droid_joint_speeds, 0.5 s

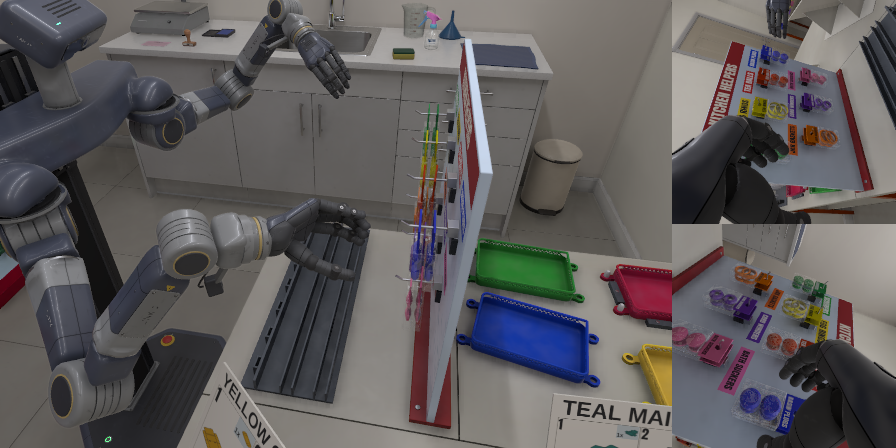R joints 43 69 -35 91 74 -66 -86, 633 -219 346, 94 -3 -35, 6 100 6, 63, tips 15 8 124, 21 85 125, 3 85 125, -13 86 121, -28 89 109. L joints 71 91 -39 82 -70 85 120, 501 341 383, 60 0 -80, -30 93 -22, 64, tips 15 -7 125, 21 -86 126, 4 -86 125, -12 -86 122, -27 -89 109. Torso joints 450. Base. Camera 705 -726 788, -15 78 -60, 98 18 0

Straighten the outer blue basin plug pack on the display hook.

[0.27, 0.26, 0.23, 0.01, 0.32, -0.63, 0.66, 0.34, 0.000, 0.000, 0.000, 0.000, 0.000, 0.000, 0.000, 0.000, 0.000, 0.000, 0.000, 0.000, 0.000, 0.000, 0.000, 0.00, 0.00, 0.00, 0.00, 0.00, 0.00, 0.00, 0.34, 0.000, 0.000, 0.000, 0.000, 0.000, 0.000, 0.000, 0.000, 0.000, 0.000, 0.000, 0.000, 0.000, 0.000, 0.000, 0.000, 0.000, 0.000, 0.000]
